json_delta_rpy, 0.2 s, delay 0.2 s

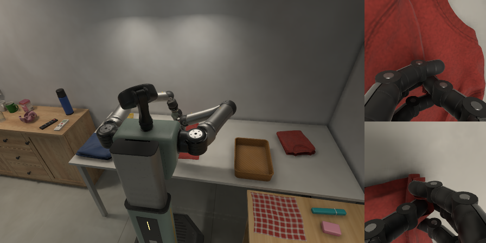R 354 26 51, 1 49 -87, -6 87 49, 0, tips 0 -6 142, 23 -8 141, 0 9 150, -23 -10 142. L 683 -17 78, 27 -15 -95, 65 -70 30, 0, tips 0 7 145, 23 11 141, 0 -9 149, -23 7 141. Base. Camera -712 -354 1108, 79 18 -58, 18 -98 -7

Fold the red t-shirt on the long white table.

{"right": {"position": {"x": 0.5, "y": -4.7, "z": -6.0}, "rotation": {"roll": 2.2, "pitch": 0.2, "yaw": 0.0}}, "left": {"position": {"x": 0.1, "y": -7.0, "z": -12.4}}}
